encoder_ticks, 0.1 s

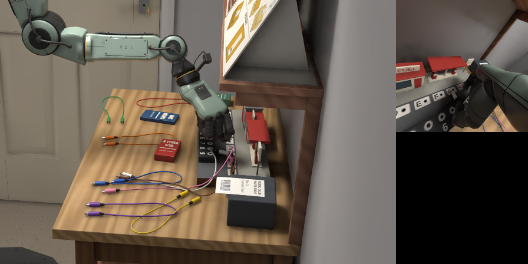R joints 9 14 79 -25 -63 59, 664 -147 79, 15 9 -99, 51 -86 0, 22, tips 22 28 128, 22 84 130, 8 53 89, -13 48 80. Torso joints 794. Camera 402 -1720 866, 12 89 -44, 99 -11 5
2146,2205,2946,1762,1328,2725,22,22,28,128,22,84,130,8,53,89,-13,48,80,794

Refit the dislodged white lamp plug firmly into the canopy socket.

2131,2215,2931,1725,1297,2804,22,22,28,128,23,85,130,7,53,90,-13,48,79,794
